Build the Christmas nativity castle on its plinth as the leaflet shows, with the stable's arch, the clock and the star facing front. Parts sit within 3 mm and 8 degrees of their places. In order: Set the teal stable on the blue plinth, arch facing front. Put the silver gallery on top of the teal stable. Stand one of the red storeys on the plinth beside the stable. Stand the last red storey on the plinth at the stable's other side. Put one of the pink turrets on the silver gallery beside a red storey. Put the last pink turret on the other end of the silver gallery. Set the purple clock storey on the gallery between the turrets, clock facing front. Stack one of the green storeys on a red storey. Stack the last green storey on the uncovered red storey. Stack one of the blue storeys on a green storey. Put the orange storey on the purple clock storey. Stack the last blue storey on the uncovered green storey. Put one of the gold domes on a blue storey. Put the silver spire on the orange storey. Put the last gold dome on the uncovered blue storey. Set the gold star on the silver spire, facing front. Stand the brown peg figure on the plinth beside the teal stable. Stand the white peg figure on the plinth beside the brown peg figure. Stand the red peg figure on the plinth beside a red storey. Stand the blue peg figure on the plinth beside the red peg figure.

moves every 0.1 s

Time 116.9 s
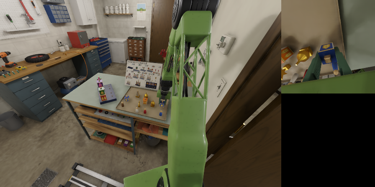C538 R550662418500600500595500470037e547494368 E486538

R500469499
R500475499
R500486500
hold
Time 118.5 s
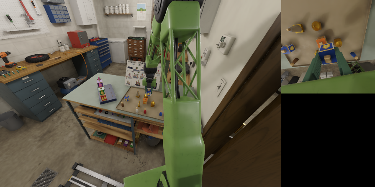C538 R519640432500600500599500483037e529488358 E486538

R452490522500494500500
R452491522500494500500
R453491522501494501500
R453491522501494501500
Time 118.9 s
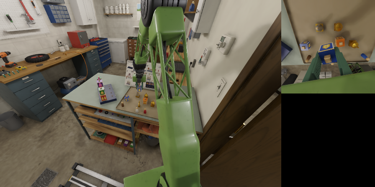C538 R496635442500600500600500493037e518492361 E486538

R452490522500494500500
R452491522500494500500
R453491522500494501500
R453490522500494501500
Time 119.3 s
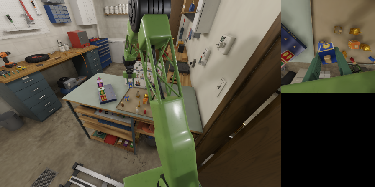C538 R475631452500600500600500502037e508496366 E486538

R452491523500494500500
R452491523501494500500
R452491522501494501500
R453491522500494501500
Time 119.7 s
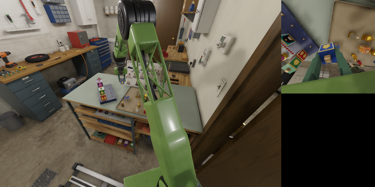C538 R457627460500600500599500510037e497503371 E486538

R452491522500494500500
R452491522500494500500
R452491522501494500500
R453491523501494501500
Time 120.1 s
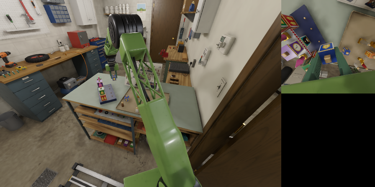C538 R433623471501600500598499520037e485513377 E486538

R452491522500494501500
R452491522500494500500
R452492522500494500500
R453491522501494501500
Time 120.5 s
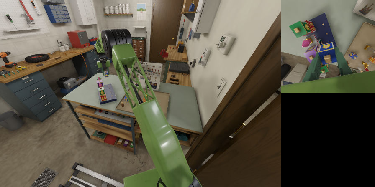C538 R413619480500600500596500529037e473526384 E486538

R453491522501494501500
R456493521500494500500
R459495520500495500500
R465503517500496500500
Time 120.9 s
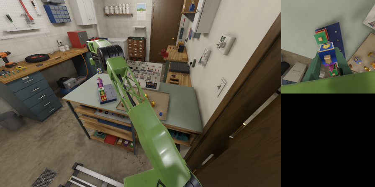C538 R396616488500600500593500536037e460545392 E486538

R472515513500497500500
R482523508500498500500
R493523504
R499514501
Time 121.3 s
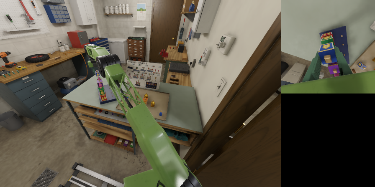C538 R388624492501600500592500539037e453559397 E486538

hold
R501501500
hold
hold
hold
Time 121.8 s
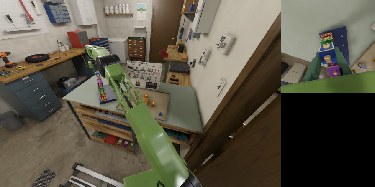C538 R388625492500600500592500539037e453559397 E486538

R500504500
R500508500
R500509500
R500507500
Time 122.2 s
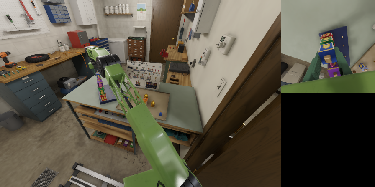C538 R388628492500600500592500539037e453559397 E486538

R500507500
R500507500
R500504500
hold
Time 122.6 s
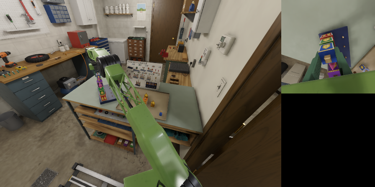C538 R388630492500600500592500539037e453559397 E486538

hold
R500501500500499500513
hold
R500501500500500500500
hold
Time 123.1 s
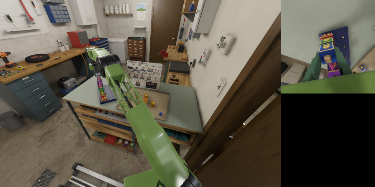C538 R388630492500600500592500540037e453559398 E486538

hold
hold
R500493500
R501483500
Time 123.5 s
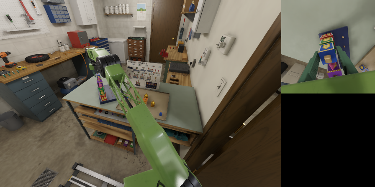C538 R388630492500600500592500540050e453559397 E486538

R507472497500501500500
R516463492500502500500
R528465486500504500506
R539479482500506500500
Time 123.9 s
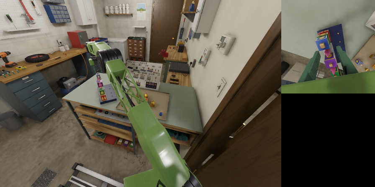C538 R395616489500600500593500537050e459547393 E486538

R545494479500506500500
R548503478500506500500
R549507477500507500500
R549510477500507500500
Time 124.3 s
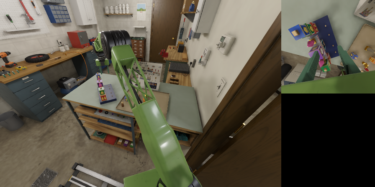C538 R415616480500600500596500527056e473525383 E486538

R549510477500507500500
R548509477500507500500
R549509477499506499500
R549510477499506499500
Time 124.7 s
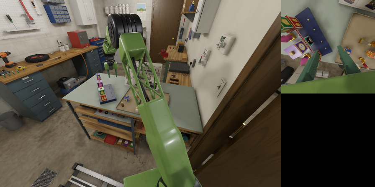C538 R436621470500600500598500518056e486511376 E486538

R549510477500507500500
R549509477500507500500
R549509477500507500500
R548511478499507499500
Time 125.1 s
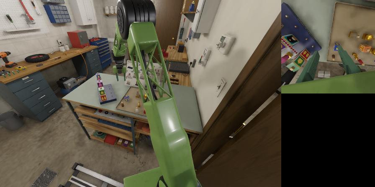C538 R457625460499600501600501507056e498502369 E486538

R549510477499506499500
R548510478500506500500
R549509477500507500500
R549509477500507500500
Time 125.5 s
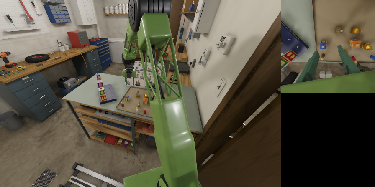C538 R479630450500600501600500497056e509495364 E486538

R548510477499506499500
R549510477499506499500
R547514479500507500500
R544519480500507500500
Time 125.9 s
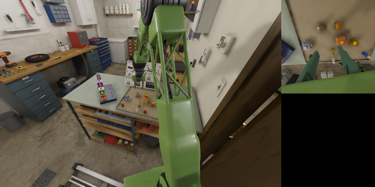C538 R500635440499600500599501487056e520490360 E486538

R536527483500505499500
R525536488500503499500
R515538493499502500500
R507532497
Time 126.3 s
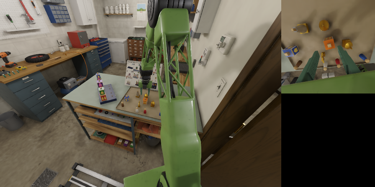C538 R512649435500600500598500482056e524493365 E486538

R502521499
hold
R500502500
hold
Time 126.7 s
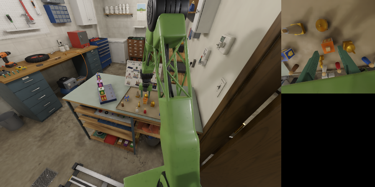C538 R512654434500600500598500482056e524496369 E486538

hold
hold
R500508500
R500518500
R500523500
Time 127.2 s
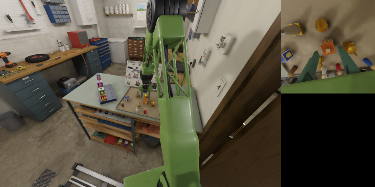C538 R512658434500600500598500482056e523498372 E486538

R500523499
R500521499
R500518500
R501510499
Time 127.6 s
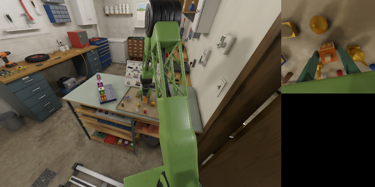C538 R512667434500600500598500482056e522503378 E486538

hold
R500500500
R500499500501500500460
R500500500500500500460
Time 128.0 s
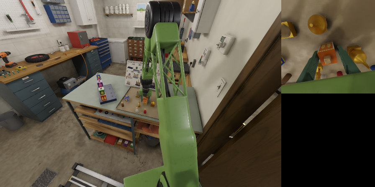C538 R512668434500600500598500482052e522503379 E486538

R500500500500500500460
R500500501500500500460
R500499500
R500490500
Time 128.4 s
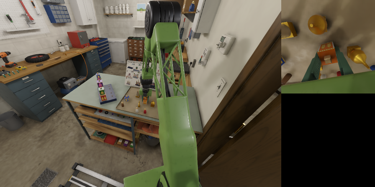C538 R512668434500600500598500482039e522503379 E486538

R500479500
R500466500
R500459500
R500459499
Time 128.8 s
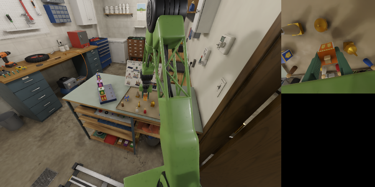C538 R512655434500600500598500482039e524496369 E486538

R500467500
R500482500
hold
hold
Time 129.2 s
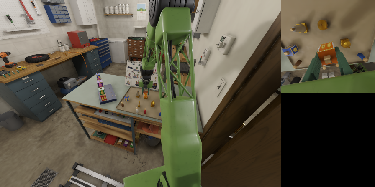C538 R512646434500600500598500482039e525492363 E486538

hold
hold
B502503503
B507511512
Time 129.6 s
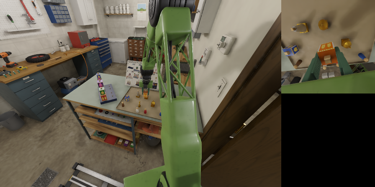C538 R512646434499600500598501482039e526492363 E486538

B511519519
R498500500500500499500 B511518518
hold
hold
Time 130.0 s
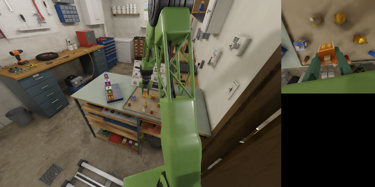C538 R512646434501600500598499482039e525492363 E486538

hold
hold
hold
hold
R491497503500499500500
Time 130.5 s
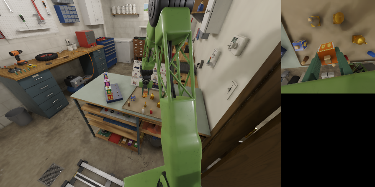C538 R512646434500600500598500482039e525492363 E486538

R480493508500497500500
R467489512500494500500
R459487515500493500500
R454485517500493500500
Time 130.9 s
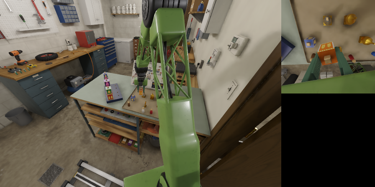C538 R499641439500600500599500489039e518493363 E486538

R453485518500493500500
R453485519500492501500
R453485519500492501500
R453484518500492500500
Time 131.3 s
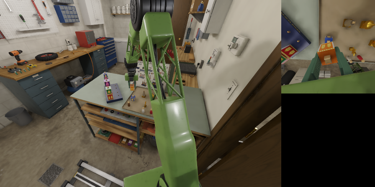C538 R482635446500600500600500499039e508496364 E486538

R453484517500492500500
R453485518500493501500
R453485518501493501500
R453485518501492500500
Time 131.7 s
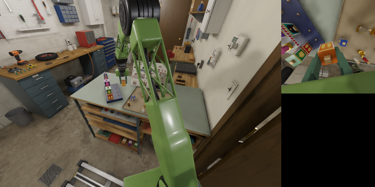C538 R461628453500600500599500510039e498500367 E486538

R452485518500492500500
R453485518500492500500
R453484518500492501500
R453484518500493501500
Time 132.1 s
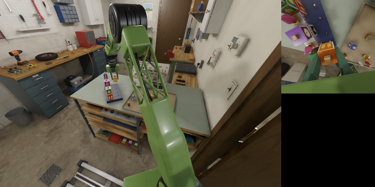C538 R438621462500600500597500524039e487507371 E486538

R454486518500493500500
R454489517501493500500
R459493516501493501500
R474505510
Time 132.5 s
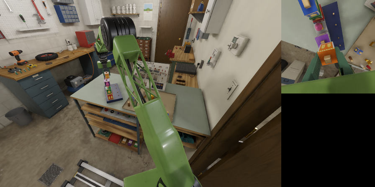C538 R419616469500600500594500534039e476516376 E486538

R490514505500498500500
R498512501
hold
hold
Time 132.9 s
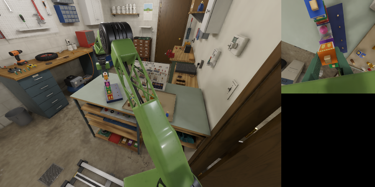C538 R416620470500600500593500536039e474519378 E486538

hold
hold
R500503499
R499506499
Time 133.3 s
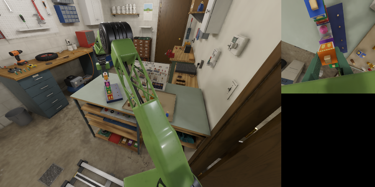C538 R416620470500600500593500536039e474519378 E486538

R499508500
R500508500
R500507500
R500507500
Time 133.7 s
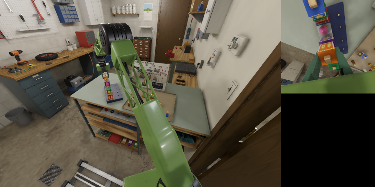C538 R415624470500600500593500536039e473520378 E486538

R500505500
hold
hold
R500500500500500500513
hold
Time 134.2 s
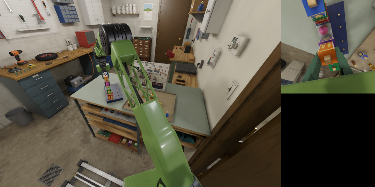C538 R416625470500600500593500536039e473521379 E486538

hold
hold
R500498500
R500489500
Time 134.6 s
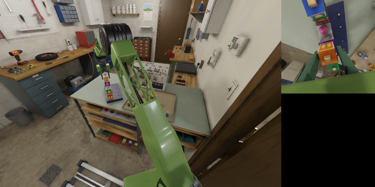C538 R416624470500600500593500536052e473520379 E486538

R502478499500501500500
R509466496500503500500
R517460493500505500503
R530472488500509500500
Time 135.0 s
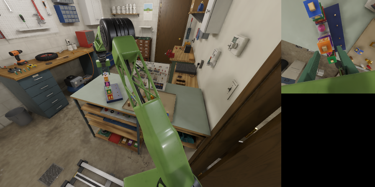C538 R419611469500600500595500532053e477514374 E486538

R541493484500513500500
R546513483500514500500
R544524483500513500500
R541530484499513500500
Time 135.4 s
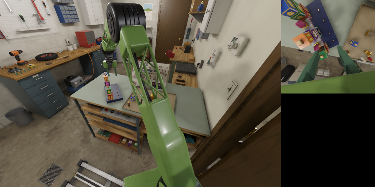C538 R438614462500600501599500513055e488505369 E486538

R541532484499513500500
R541531484500512500500
R541531484500512500500
R541531484500513500500
